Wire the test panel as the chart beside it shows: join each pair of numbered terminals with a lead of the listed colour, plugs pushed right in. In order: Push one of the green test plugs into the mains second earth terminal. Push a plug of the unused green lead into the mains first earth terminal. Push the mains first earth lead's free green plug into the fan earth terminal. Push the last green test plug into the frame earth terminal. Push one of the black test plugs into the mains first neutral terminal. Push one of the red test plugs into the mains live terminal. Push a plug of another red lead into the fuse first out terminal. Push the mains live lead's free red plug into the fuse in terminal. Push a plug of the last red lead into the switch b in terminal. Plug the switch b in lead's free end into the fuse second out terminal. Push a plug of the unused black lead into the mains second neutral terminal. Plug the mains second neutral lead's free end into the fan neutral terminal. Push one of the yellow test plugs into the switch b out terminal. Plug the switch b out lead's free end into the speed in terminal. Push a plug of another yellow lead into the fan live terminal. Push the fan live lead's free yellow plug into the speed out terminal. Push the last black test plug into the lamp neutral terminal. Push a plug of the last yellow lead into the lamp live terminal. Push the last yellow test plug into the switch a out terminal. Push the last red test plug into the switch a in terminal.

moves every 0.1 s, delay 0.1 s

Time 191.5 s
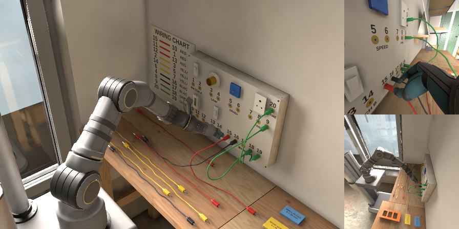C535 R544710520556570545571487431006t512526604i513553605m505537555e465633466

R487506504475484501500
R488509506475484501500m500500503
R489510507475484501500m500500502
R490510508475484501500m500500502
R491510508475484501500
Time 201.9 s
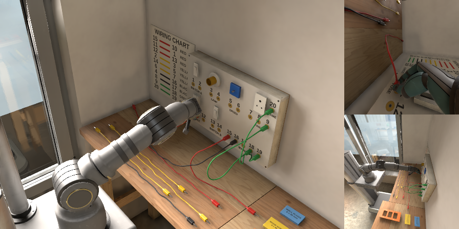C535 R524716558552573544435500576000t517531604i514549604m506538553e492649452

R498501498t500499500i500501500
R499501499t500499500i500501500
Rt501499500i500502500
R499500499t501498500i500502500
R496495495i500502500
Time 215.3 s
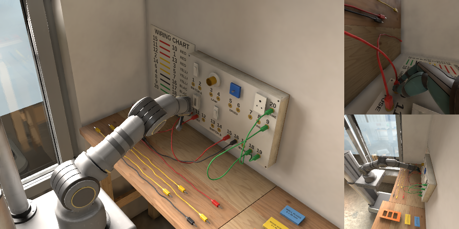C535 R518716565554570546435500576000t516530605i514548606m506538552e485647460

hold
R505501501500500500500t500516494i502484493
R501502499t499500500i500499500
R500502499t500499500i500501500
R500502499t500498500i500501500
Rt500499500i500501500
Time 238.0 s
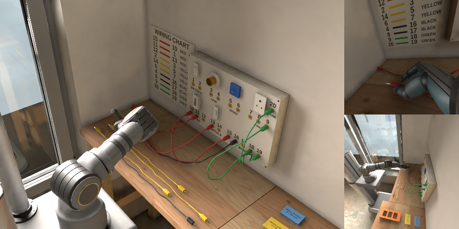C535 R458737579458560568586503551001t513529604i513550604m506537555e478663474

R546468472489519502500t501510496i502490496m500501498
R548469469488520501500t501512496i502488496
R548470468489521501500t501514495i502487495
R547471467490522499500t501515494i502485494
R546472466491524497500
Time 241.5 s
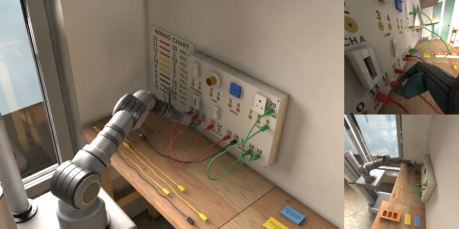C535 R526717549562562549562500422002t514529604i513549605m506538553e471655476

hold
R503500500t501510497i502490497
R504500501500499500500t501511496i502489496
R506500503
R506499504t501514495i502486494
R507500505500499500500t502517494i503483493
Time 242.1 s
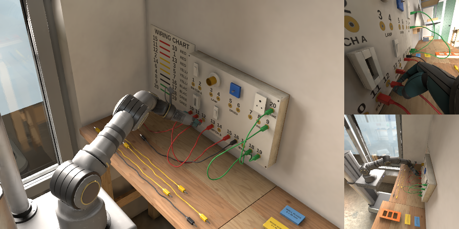C535 R527717550561562549563500422001t514530604i513549605m506538553e472655476

R507499506t503519492i504481491
R507500506t503522491i504479490
R508500507t504524489i505476488
R508500507t505525488i505475487
R507500507
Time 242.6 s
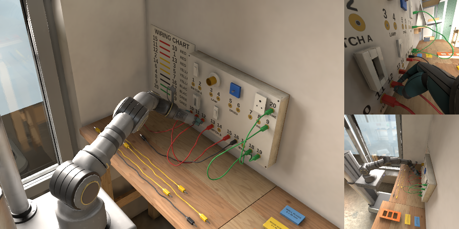C535 R529717551561562549563500422000t513531604i513549604m506538553e471658477

R506500506
Rt504524488
hold
hold
R503500501t503512496i503486495
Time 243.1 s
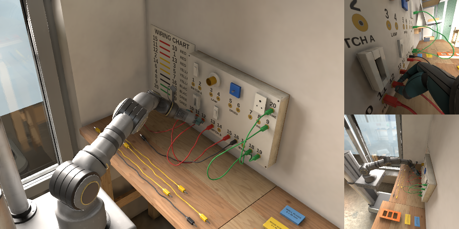C535 R530717552561562549563500422000t510532603i513550605m506538553e471659478

R501500498500500500500t501500500i500499500
R501500497t501499500i500501500
Rt500499500i499501500
Rt500499500i500502500
R501499499t500498500i500502500
R497494496
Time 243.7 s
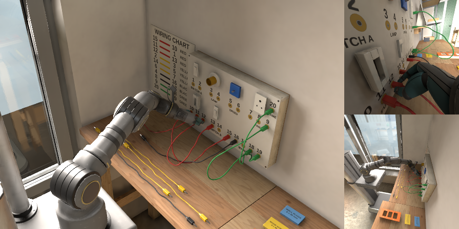C535 R530717552561562549563500422004t511529604i513552605m506538553e471658477

R492488491500502500500t500499499i500500499
R486484482501505500500i500499500
R481484472501509500500
R479490459502514501500t501497501i500501501m500499504
R480497447503519502500m500499503
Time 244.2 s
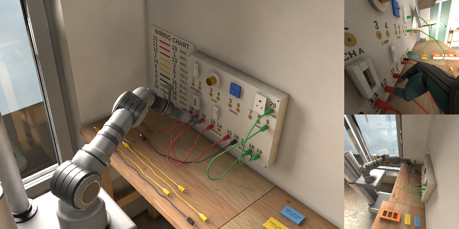C535 R526713547563562547560500420005t511527603i513553605m506538553e471650474

R482505440503523502500t501497501i499502500m500499506
R484510437503525503500t501498501
R486513437502527503500
R487514438501529503500m500500502
R488515442500530503500m500500502
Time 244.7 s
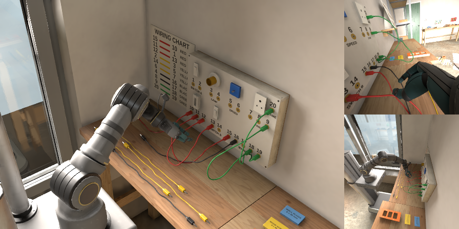C535 R517713522574562528531506405009t512524604i513555605m506536559e473641468

R488515445500530502500
R490515449499530502500m499500502
R490514453498529501500e514508494
R491513458497530501500m500500502
R492512461496529501500
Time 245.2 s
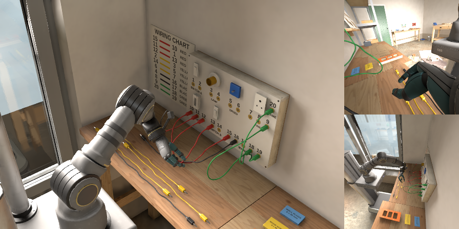C535 R511721492576564489481506402010t512524604i512555605m505536561e477641464

R494511464496529500500
R495511466496529499500
R496513468496529499500
R498516470496527499500
R501521473497523499500
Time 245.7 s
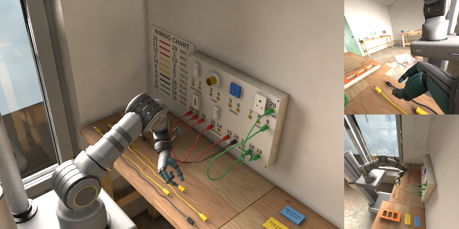C535 R507726474562562452438501421010t512524604i512555605m506536562e483647462

R504524477498518498500
R506524482499511499500
R506519488
R504511493
R502504498500500500500
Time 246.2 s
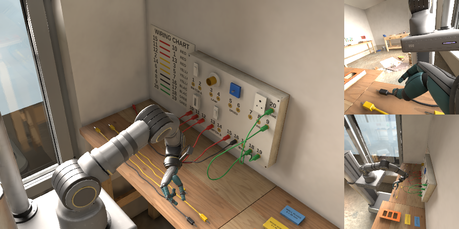C535 R507736464549559435420500440010t512524604i512555605m506536562e489655460

hold
hold
hold
R505502494500499500500
R509506488500498500500
R513511483500497500500
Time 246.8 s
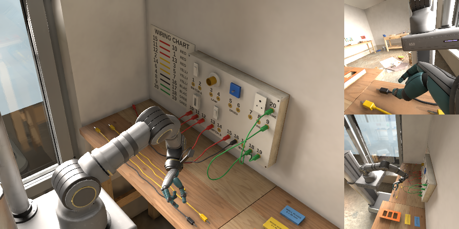C535 R508738463549559435420500440010t512524604i512555605m506536562e489655460

R514514481500496500500
R514515483
R511515487500498500500
R508513492
R504511495500499500500
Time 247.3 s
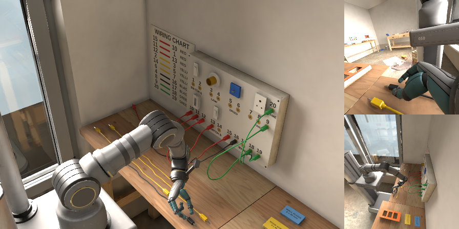C535 R514744456552558437423500436010t512524604i512555605m506536562e492658458

R502506497
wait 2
Rt499500500i500501500
hold
Rt499505500i500496500
Ri500497500
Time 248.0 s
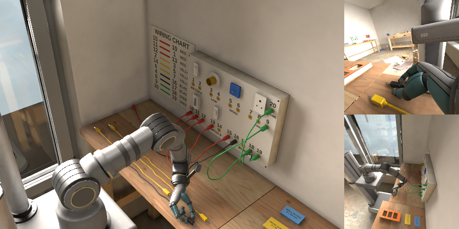C535 R515747454552558438423500436009t514524604i513555605m506536563e492660458

Rt499505500i500496500
Rt499505500i500495500
Rt499505500
Rt498505500i500495500
Rt499504499i500496499
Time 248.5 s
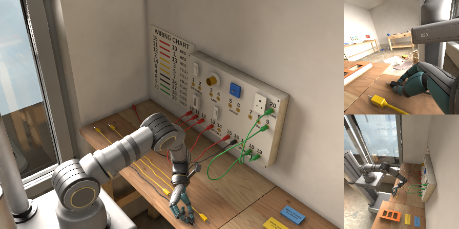C535 R515746454552558438423500436002t514529605i513551606m506536563e492660458

Rt500511496i502488496m500500498
Rt501518492i503481492m500500497
Rt501520491i503480491
R500497501t501520492i504479491m500500497
R500489503i503479491m500500497
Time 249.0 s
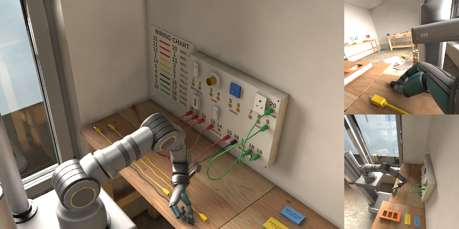C535 R515747454552558438423500436000t514531604i516550606m506536560e492660458

R498480509t501516493i500482492
R496473516501499500500t501511496i502488496m500500497
R493469523500494500500t501509497i502490497
R490466529500486501500m500500497
R487466531500479501500t502511497i502489496
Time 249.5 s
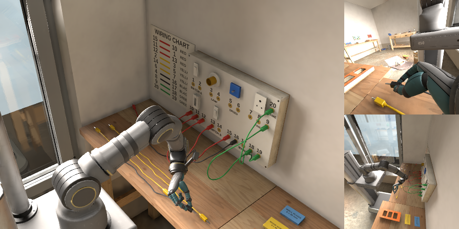C535 R514736461555559441427500432000t513531604i513550606m506536556e490654459

R487468529500475501500t501510497m500500498
R490472525500473500500i501490496m500501498
R493475523500473500500t501510497i501490497e484478500
R497478521500473500500
R500479520500473501500
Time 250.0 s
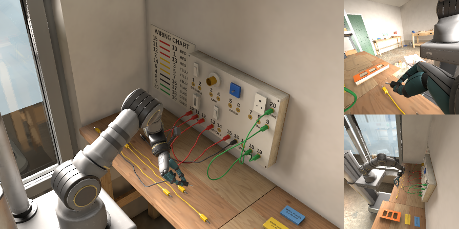C535 R509722475574560468460500408001t513530605i513550606m506537553e481641461

R504481519500473501500
R509482518500473501500
R514483516500473500500
R519484515500473500500
R523486515500473500500
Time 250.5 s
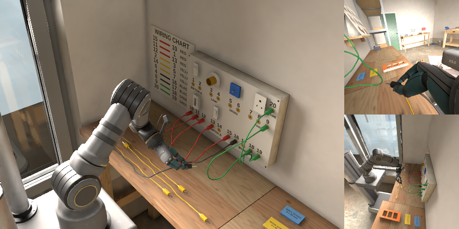C535 R513714485580560503504500400001t513530605i513550606m506537553e474632457

R528487515500473501500
R534489514500473501500t502512496i502488496
R540492514500473501500t502514495i502486495
R547497514500474500500t502516494i503484494
R554503514500477500500t502518493i503482493
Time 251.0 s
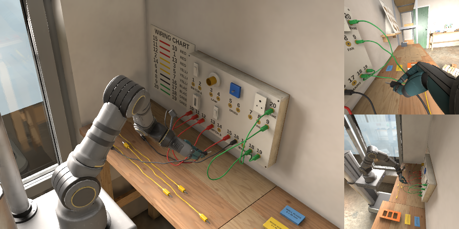C535 R528709493570561536546500411001t514530605i513550606m506537553e472624449

R556509516500483500500t502520492i504480491
R552514517e526522502
R544516519501497500500i504480491
R535515518t502521491
R527511516
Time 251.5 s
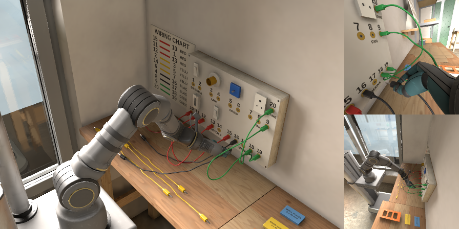C535 R551714501562562549562499422000t514531605i513549605m506537553e481631448

R519507512
R512504508
Rt501514495i502486495
R502501501t501509497i502491497
hold
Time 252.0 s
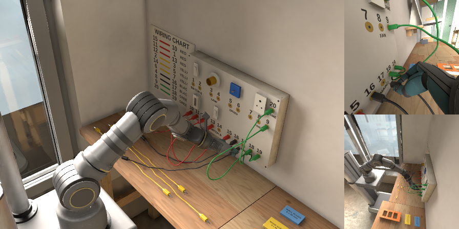C535 R558717506562561549562500422000t514531605i513550606m506537553e485638451

hold
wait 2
R500499500
R501499501
R502499502
R503500503
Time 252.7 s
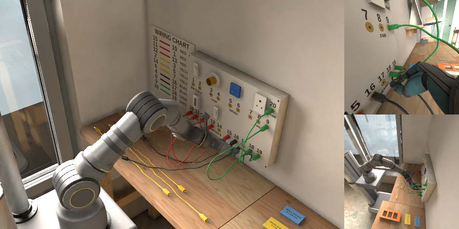C535 R558717506562561549562500422001t514530605i514550606m506537553e485638451

R504500503
R504500503
R504500502
R503500502
hold
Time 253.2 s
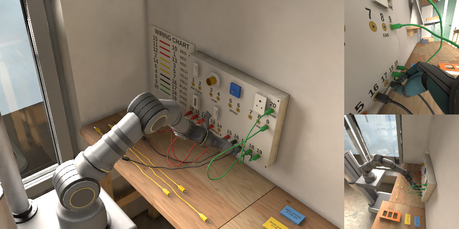C535 R559717508562561549562500422001t514530605i514550606m506537553e486639452

hold
Rt501512496i501488495
Rt502514495i502486494
Rt502516494i503484493
R502500500t501513496i502487496
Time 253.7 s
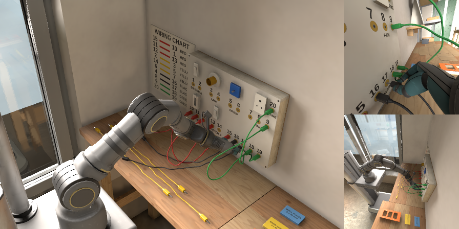C535 R560717508562561549562500422001t514530605i513550605m506537553e486639452

R503499501500499501500t502517494i502484494
R504499503t502520492i502481492
R506499504t503522490i503478489
R507500506t504525489i505475488
R507501506t505527487i506473486
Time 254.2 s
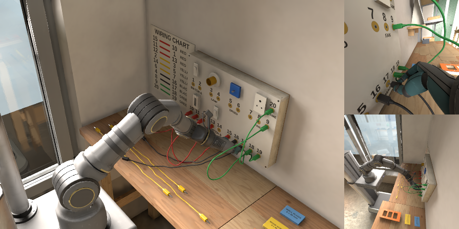C535 R560716508561562549563500422000t513531605i513550605m506537553e486640452

R507500507t505528486i505472485
R508501507
R508500508
R507500508500499500500
R507500507
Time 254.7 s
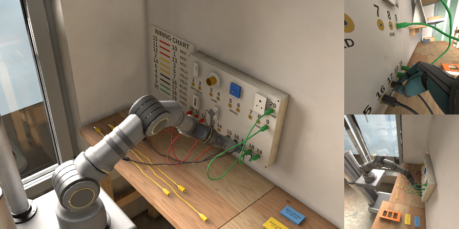C535 R563717510561562549562500422000t512531604i513549605m506537553e487642453

Rt505528486
hold
hold
hold
R503501501t503515494i503485494
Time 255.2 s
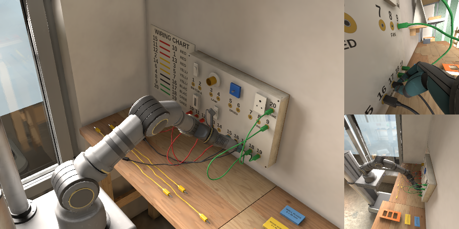C535 R563716511561562549563500422000t510532604i513550605m506537553e487642453

R501500498500500500500t501500500i500499500
R501500497t500499500i500501500
Rt500499500i500501500
Rt500499500i500502500
R500499499t500498500i499503500
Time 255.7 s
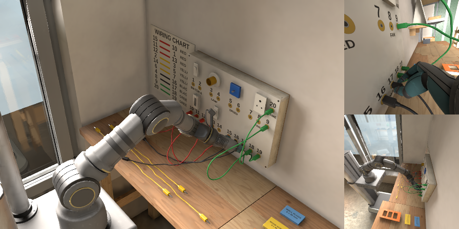C535 R563716510561562549563500422003t510529604i513551606m506537553e487641453

R496494497t501494500i499505500m500500503
R489486494t502494500i500503500m500499504
R477480493500499500500t502496500m500499507
R465477495500497500500
R454481501500488500500t501500500
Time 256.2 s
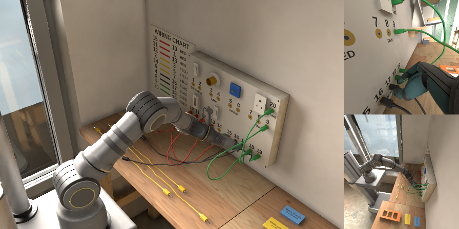C535 R559712509561562549563500422011t512523605i513556606m506536557e484636451

R449486506501479500500m499500502
R450493509501472500500m499500502
R455498509501470501500
R460501510500470501500m500500502
R464502510500470501500e493489482
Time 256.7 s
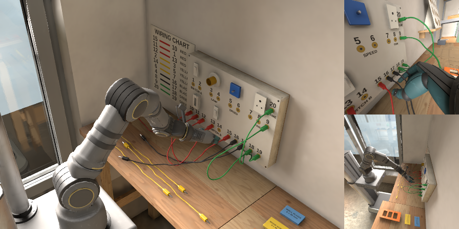C535 R536706512542561567585501447011t512523605i513556606m505536561e473623443

R466503509501469500500
R468504507501469500500
R468506507501469500500
R468506507501469501500
R469507506501469501500
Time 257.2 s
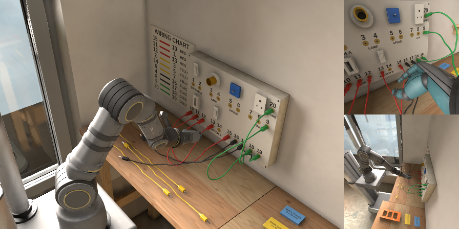C535 R520708516509561579599501488011t512523605i513556606m505536562e472620435

R470508506501469501500
R470509505501469500500
R469510506501469500500
R468511505501469500500
R468512505502470501500
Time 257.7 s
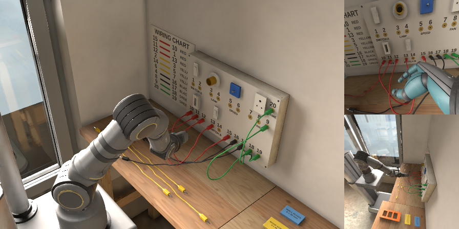C535 R502712519466560572591501542011t513523605i513556606m505536562e482625425

R472512504502473501500
R477511504502478500500
R481511504502482499500e521538487
R475517504502479499500e508510519
R464526503501474500500e502497542
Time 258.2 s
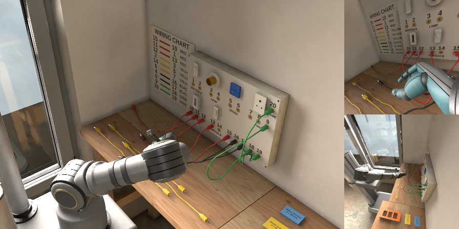C535 R488718521440559554567500574011t512523605i513556606m505536562e497646412

R460534502500476501500e505508539
R465537501499485500500e511526522
R475534501500493500500
R483528501
R491518501
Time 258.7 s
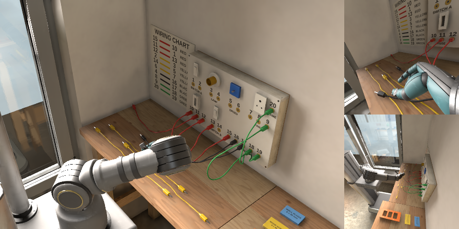C535 R472733521427559535543500590011t512523605i513556606m505536562e501654424

hold
hold
hold
R495500503499501500500
R488502506499502500500
